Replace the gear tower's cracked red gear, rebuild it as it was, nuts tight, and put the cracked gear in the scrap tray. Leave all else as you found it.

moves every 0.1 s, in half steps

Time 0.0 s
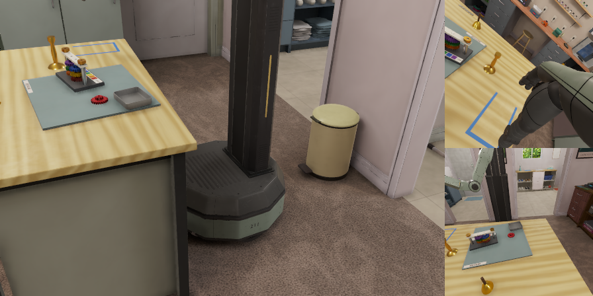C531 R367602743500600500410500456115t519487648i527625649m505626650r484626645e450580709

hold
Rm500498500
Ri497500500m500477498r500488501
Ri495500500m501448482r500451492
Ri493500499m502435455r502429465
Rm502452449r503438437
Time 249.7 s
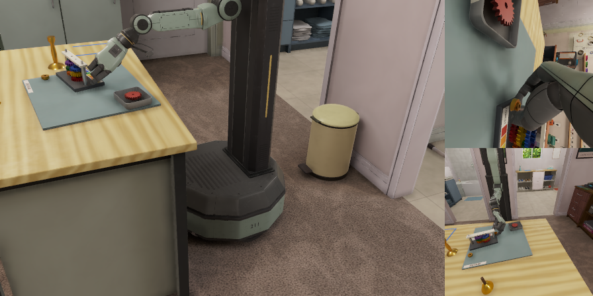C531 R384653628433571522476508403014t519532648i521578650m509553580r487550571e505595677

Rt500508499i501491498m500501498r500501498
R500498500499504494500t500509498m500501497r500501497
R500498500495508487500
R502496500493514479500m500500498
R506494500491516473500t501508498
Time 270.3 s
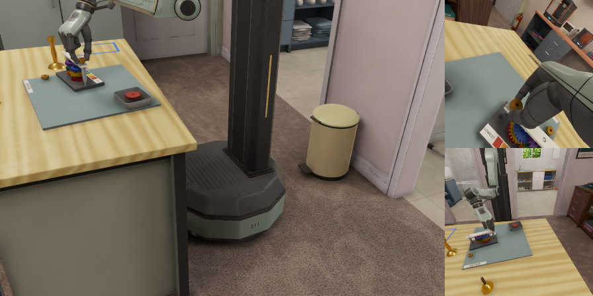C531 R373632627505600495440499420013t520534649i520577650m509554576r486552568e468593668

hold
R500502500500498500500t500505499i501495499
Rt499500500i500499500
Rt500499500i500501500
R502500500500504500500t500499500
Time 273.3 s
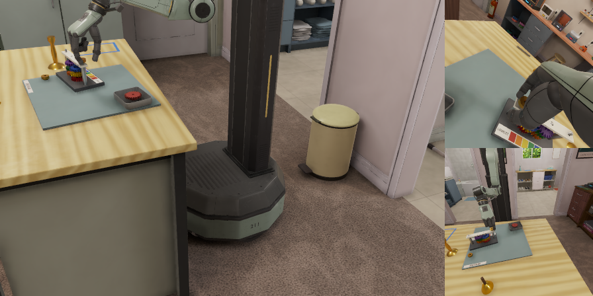C531 R380632626504600494421499439017t522533648i520586651m508553589r487548580e480596669

R469502531i499496499
R482502542i499493499
R493498537i500491498
R470498495i501490498
R444500457i501491498
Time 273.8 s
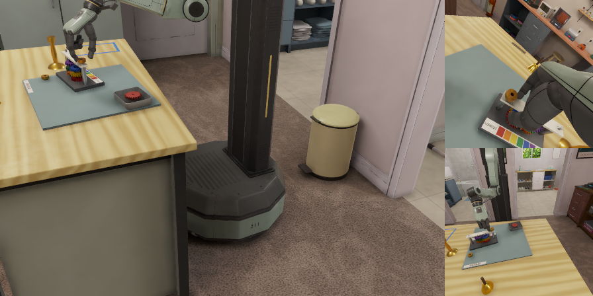C531 R372632632504600494421499439017t519530648i520581649m508552589r487548580e474595669

R464502457i500498500
R505502478i499502501
R528498481i499504501
R530498472t507504500
R519500462t511506500
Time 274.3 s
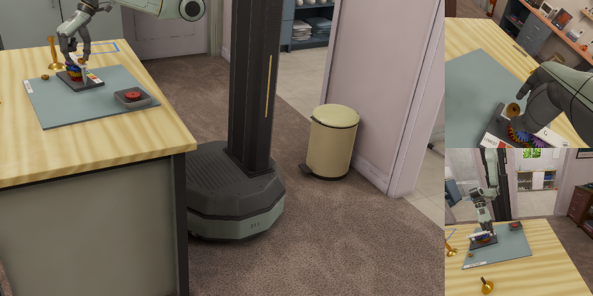C531 R371632625504600494421500439025t512523649i520582650m508552589r487548580e472594667

R510502465t511510500
R532502504t507513499
R558500543t503509499
R537498542t498500500
R496498524t496497500
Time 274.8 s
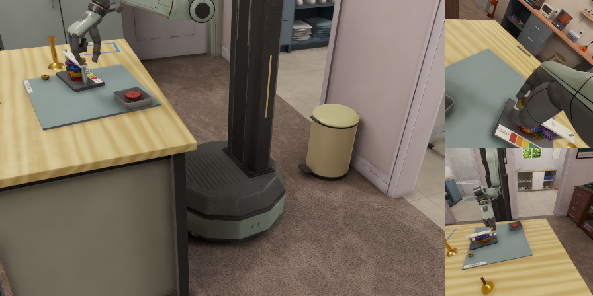C531 R380632626504600494421499439016t524534648i520585650m508553590r487548580e481596669

R472502521
R469502531t497497500i499496499
R482500542i499493499
R498498540i500491499
R506500523i501490499
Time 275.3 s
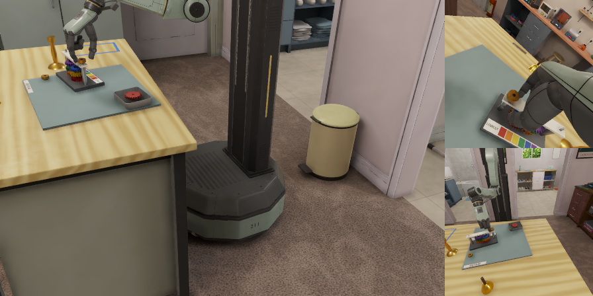C531 R374633632504600494421499439021t519530648i519588651m508552589r487548580e477595670

Ri501490498
hold
Ri500492498
R499500494i500493499
R470498470
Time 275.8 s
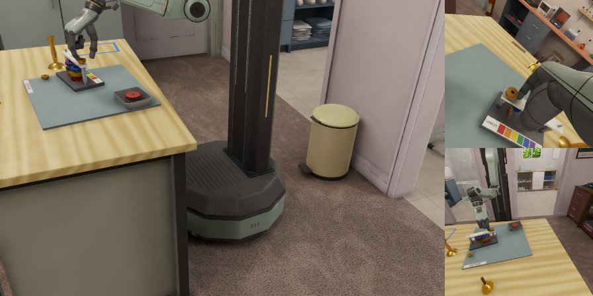C531 R374633634504600494420499440018t519530648i520581649m508552589r487548580e477595670

R443498446
R466500455i499500500
R507502478i499505501
R528500481t504505500
R530500470t508506500i499504501
